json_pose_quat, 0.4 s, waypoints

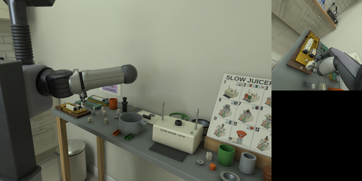R 404 -23 927, -3 -4 -100, 61 79 -5, 5, tips 13 26 104, 13 52 105, 6 37 54, -8 35 49. Base. Camera -548 -673 1331, 91 30 -28, 32 -95 2
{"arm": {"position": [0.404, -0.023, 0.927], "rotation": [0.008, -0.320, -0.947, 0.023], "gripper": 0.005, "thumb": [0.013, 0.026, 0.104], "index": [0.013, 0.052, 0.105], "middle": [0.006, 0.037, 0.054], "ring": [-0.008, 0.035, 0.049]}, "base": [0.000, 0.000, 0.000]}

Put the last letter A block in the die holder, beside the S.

{"arm": {"position": [0.430, 0.027, 0.937], "rotation": [0.031, -0.597, -0.800, 0.043], "gripper": 0.000, "thumb": [0.014, 0.040, 0.100], "index": [0.015, 0.037, 0.100], "middle": [0.006, 0.038, 0.053], "ring": [-0.008, 0.036, 0.047]}}
